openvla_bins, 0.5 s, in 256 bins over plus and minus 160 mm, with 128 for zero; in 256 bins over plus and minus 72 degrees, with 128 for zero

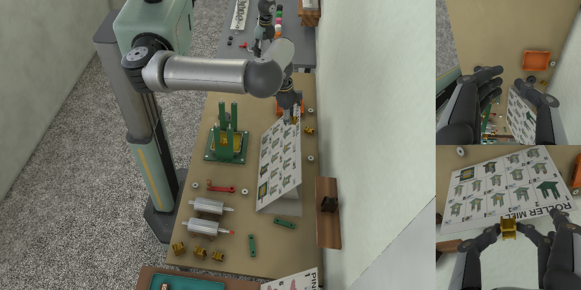R 278 -105 1269, 27 65 71, 29 -76 58, 19, tips 0 -19 144, 23 77 145, 0 18 146, -23 81 144. L 214 -436 1550, 4 63 78, 99 9 -13, 20, tips 0 20 145, 23 -18 147, 0 -18 147, -23 -18 147. Base. Camera 1277, -5 -62 -78

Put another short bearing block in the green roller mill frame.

140 95 154 126 123 119 9 128 128 128 128 128 128 128 128 128 128 128 128 128 128 128 128 128 128 40 128 128 128 128 128 128 128 128 128 128 128 128 128 128 128
